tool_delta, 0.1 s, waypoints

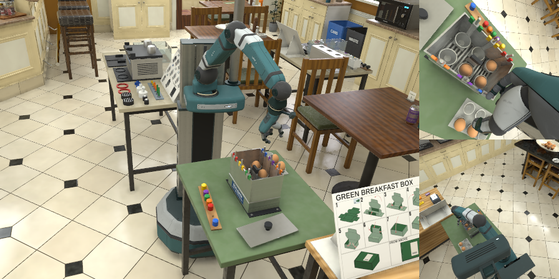R 316 775 1354, 49 82 28, -84 53 -7, 26, tips 15 18 125, 16 76 126, 6 43 74. Base. Camera 1033, 2 51 86, 100 -5 0

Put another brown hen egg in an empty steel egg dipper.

R488495523502488457501t500500500i500501500m500501499 B500500500
